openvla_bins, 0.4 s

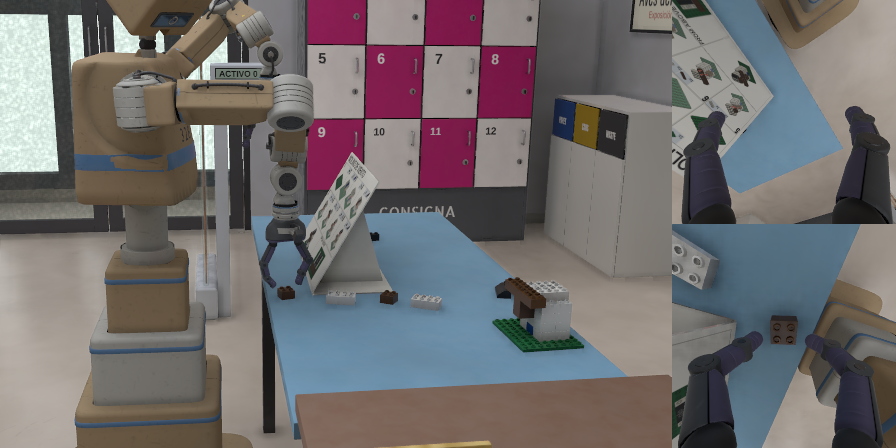R -114 128 1886, -1 97 25, -93 8 -37, 45, tips 0 -31 146, 0 31 146. L -172 -210 2186, -1 97 25, -92 -11 38, 126, tips 0 75 146, 0 -73 147. Base. Camera 629, 1 -97 -24

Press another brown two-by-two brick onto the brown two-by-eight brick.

128 140 131 128 128 128 93 128 128 128 128 128 128 128 128 128 128 128 128 255 128 128 128 128 128 128 128 128 128
